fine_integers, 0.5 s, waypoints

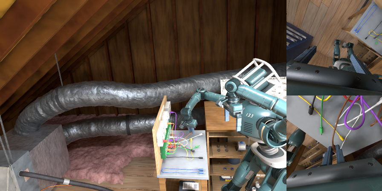R 368 -323 123, -25 -25 -94, 71 -71 0, 13. L 331 250 448, 0 0 -100, 0 -100 0, 110. Base. Camera 886 1316 1038, -10 -94 -32, -98 14 -11
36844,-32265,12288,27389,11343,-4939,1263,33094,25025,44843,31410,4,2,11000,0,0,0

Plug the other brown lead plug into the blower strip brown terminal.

36906,-39179,16816,21803,17975,-4746,48,33105,25032,44824,31410,5,4,11000,0,2,1
